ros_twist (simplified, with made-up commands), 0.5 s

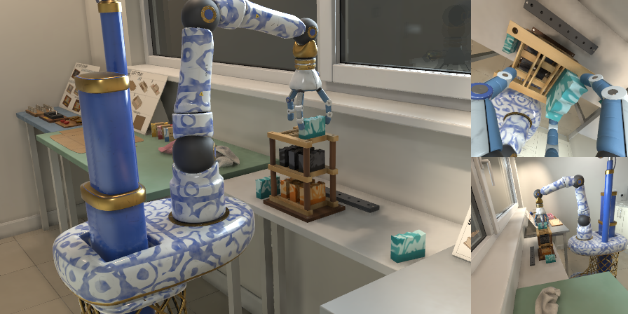R 445 13 275, 0 2 -100, 0 -100 -2, 109, tips 0 -66 147, 48 37 148, -48 37 148. Base. Camera -615 -1195 627, 53 80 -27, 82 -57 -5

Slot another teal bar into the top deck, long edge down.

twist: {linear: {x: 0.000, y: 0.000, z: 0.014}, angular: {x: 0.00, y: 0.00, z: 0.00}}
gripper: {position: 0.116}
thumb: {thumb_x: 0.000, thumb_y: 0.000, thumb_z: 0.000}
index: {index_x: 0.012, index_y: -0.008, index_z: -0.002}
middle: {middle_x: -0.015, middle_y: -0.012, middle_z: -0.002}
cmd_vel: {linear: {x: 0.000, y: 0.000}, angular: {z: 0.000}}
